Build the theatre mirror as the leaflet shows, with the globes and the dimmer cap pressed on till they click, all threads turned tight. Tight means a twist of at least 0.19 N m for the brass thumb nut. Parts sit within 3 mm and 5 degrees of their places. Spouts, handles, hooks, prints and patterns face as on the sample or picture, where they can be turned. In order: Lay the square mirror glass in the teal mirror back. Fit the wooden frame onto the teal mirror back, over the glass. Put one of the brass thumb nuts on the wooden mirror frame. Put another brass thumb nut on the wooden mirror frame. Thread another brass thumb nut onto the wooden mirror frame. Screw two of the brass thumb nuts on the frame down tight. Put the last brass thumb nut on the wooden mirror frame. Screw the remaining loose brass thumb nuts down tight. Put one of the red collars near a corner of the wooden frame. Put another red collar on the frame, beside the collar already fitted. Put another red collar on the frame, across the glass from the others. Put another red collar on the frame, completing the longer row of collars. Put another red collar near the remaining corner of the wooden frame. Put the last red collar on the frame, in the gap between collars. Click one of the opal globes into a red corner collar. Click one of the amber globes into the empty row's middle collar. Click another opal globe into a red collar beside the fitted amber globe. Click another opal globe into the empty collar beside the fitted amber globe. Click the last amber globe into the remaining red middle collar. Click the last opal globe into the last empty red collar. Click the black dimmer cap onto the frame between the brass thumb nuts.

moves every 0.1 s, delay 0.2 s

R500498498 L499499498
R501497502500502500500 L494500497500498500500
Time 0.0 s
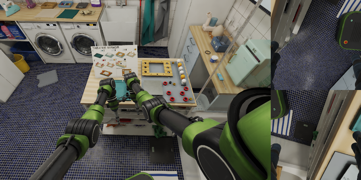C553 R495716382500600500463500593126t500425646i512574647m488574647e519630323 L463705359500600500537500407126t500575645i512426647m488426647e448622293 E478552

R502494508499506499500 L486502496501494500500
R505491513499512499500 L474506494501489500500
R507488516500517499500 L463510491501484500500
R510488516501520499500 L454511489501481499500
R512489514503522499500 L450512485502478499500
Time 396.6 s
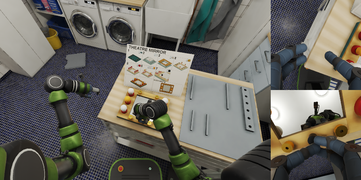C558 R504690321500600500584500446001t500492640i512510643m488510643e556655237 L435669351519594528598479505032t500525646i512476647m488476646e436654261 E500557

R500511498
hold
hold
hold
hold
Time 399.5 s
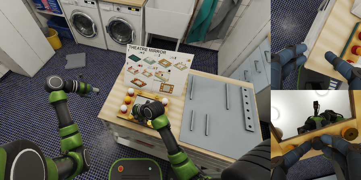C558 R503694321500600500584500446021t500481645i512519647m488519647e556655236 L435669351519594528598479505032t500525646i512476647m488476646e436654260 E500557

R501500499
hold
Rt500499500
hold
hold
R500497499
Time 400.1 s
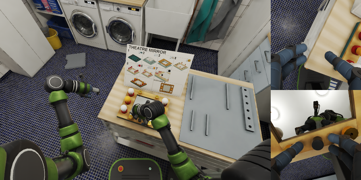C558 R503694321500600500584500446045t500468645i512530647m488531647e556655236 L435669351519594528598479505032t500525646i512476647m488476646e436654260 E500557

R500488499
R501477499
R505462498
R512451496
R525449492498501499500
R538453487
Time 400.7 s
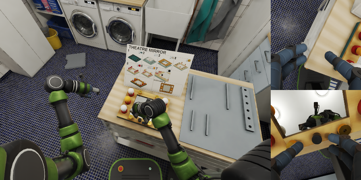C558 R504684321500600500584500446045t500468645i512530647m488531647e556655238 L435669351519594528598479505032t500525646i512476647m488476646e436654260 E500557

R551467483497502498500
R560480480496502498500
R564491478495503497500
R566496478495503497500
R567499478496503497500
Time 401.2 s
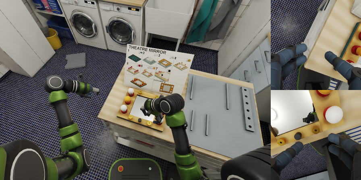C558 R523671315501600496583497444045t500468645i512530647m488531647e555655233 L435669351519594528598479505032t500525646i512476647m488476646e436654260 E500557

R567500478496502498500
R567500478496502498500
R566500478496502497500
R564501478496503497500
R560503480497503497500
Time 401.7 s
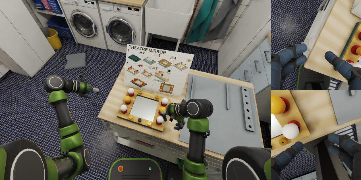C558 R549671307504600491581492442045t500468645i512530647m488531647e549654226 L435669351519594528598479505032t500525646i512476647m488476646e436654261 E500557

R548507484497502498500
R534511489
R519509493
R509506496
hold
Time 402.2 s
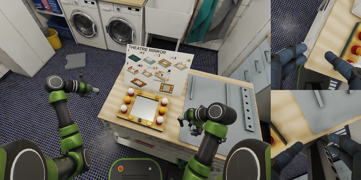C558 R567673301505599487579488440045t500468645i512530647m488531647e544654228 L435669351519594528598479505032t500525646i512476647m488476646e435654261 E500557

R501501499500501499500
hold
hold
hold
hold
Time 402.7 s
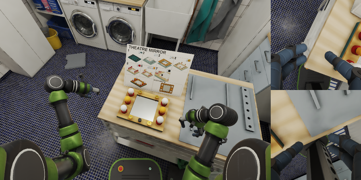C558 R568674301506599487579487439045t500468645i512530647m488531647e544654227 L435669351519594528598479505032t500525646i512476647m488476646e435654261 E500557

hold
hold
hold
hold
hold
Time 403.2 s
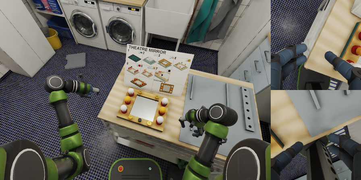C558 R568674301506599487578487439045t500468645i512530647m488531647e544654227 L435669351519594528598479505032t500525646i512476647m488476646e435654261 E500557

hold
hold
hold
hold
hold
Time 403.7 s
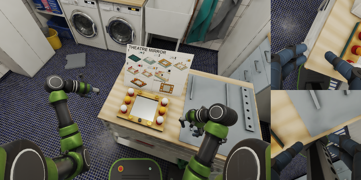C558 R568674301506599487578487439045t500468645i512530647m488531647e544654227 L435669351519594528598479505032t500525646i512476647m488476646e435654261 E500557

done
